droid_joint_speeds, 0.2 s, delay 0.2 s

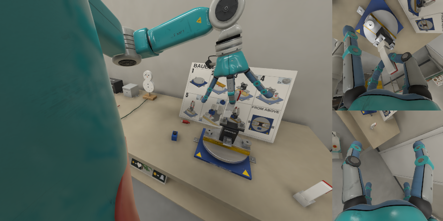R joints 1 63 43 135 -78 90 -101, 329 -370 432, 57 50 -66, 73 -67 13, 126, tips 0 -73 123, 72 0 123, 0 72 123, -72 0 123. L joints 38 53 -32 114 -109 88 84, 443 233 220, 18 -29 -94, 85 52 0, 11, tips 0 11 122, 84 0 118, 0 -13 122, -81 0 120. Torso joints 606. Base. Head 60 33. Camera 121 77 370, 42 72 -54, 86 -51 0

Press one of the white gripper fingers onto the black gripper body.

[0.00, 0.00, 0.00, 0.00, 0.00, 0.00, 0.00, 0.00, 0.000, 0.000, 0.000, 0.000, 0.000, 0.000, 0.000, 0.000, 0.000, 0.000, 0.000, 0.000, -0.01, 0.00, 0.00, -0.08, 0.06, 0.00, -0.06, 1.00, 0.000, 0.000, 0.000, 0.000, 0.000, 0.000, 0.000, 0.000, 0.000, 0.000, 0.000, 0.000, 0.000, 0.000, 0.000, 0.00, 0.00, 0.00]
